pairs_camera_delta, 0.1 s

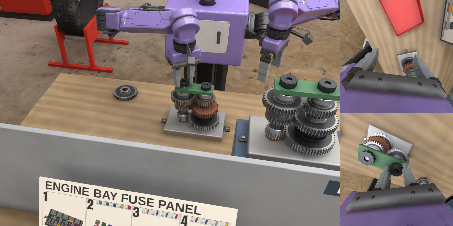R 46 -108 1131, 1 75 66, -93 25 -27, 35. L 321 -139 1085, 1 75 66, -60 53 -60, 94. Base. Camera 1662, -1 -75 -66

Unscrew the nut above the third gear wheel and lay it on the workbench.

R: position x=+3 y=+1 z=+0 rotation rx=-0.4 ry=-27.2 rz=-23.9 grip=-35 | L: position x=+1 y=+0 z=+0 | base forward=+0 left=+0 turn_left=+0.0
